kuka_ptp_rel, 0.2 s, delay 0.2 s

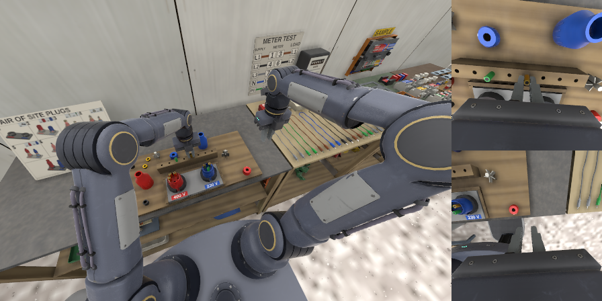R joints 11 1 8 101 -21 78 1, 370 -313 249, 0 0 -100, 0 -100 0, 17. L joints -35 53 -13 77 -8 61 31, 515 -16 88, 0 0 -100, 1 -100 0, 11. Torso joints 530. Base. Camera 44 -27 677, 58 -21 -78, -34 -94 0

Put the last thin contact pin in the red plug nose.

L: PTP_REL {A1 -0.79, A2 -1.97, A3 0.03, A4 -1.45, A5 -0.02, A6 3.56, A7 0.03}
L: GRIP(0.0)
